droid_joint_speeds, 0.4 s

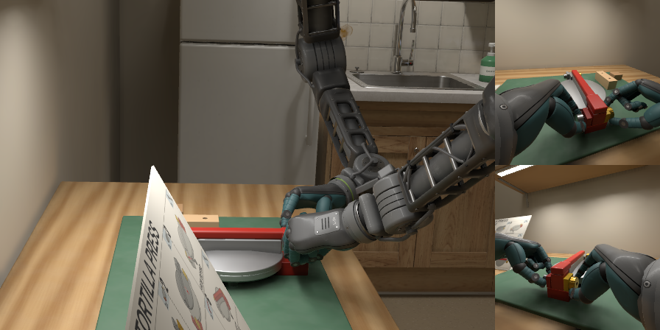R joints -18 23 -74 88 -100 -62 153, 182 30 49, 53 53 -66, 85 -29 45, 10, tips 14 28 124, 15 62 125, 7 44 65, -10 41 57. L joints 26 59 -106 110 104 27 -20, 209 103 49, -11 -60 -79, -94 31 -11, 6, tips 16 -30 124, 16 -59 125, 7 -44 66, -10 -41 57. Torso joints 678. Base. Camera 742 1114 496, -38 -89 -25, -92 38 4

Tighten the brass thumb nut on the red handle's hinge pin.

[-0.23, 0.18, 0.44, 0.66, 1.36, 0.73, -0.67, 1.00, 0.000, 0.000, 0.000, 0.000, 0.000, 0.000, 0.000, 0.003, -0.005, 0.000, 0.003, -0.003, -0.26, -0.30, -0.12, -0.63, -1.25, 1.16, 0.47, 1.00, 0.000, 0.000, 0.000, 0.000, 0.000, 0.000, 0.000, 0.000, -0.003, 0.000, -0.002, -0.002, 0.000, 0.000, 0.000, 0.000]
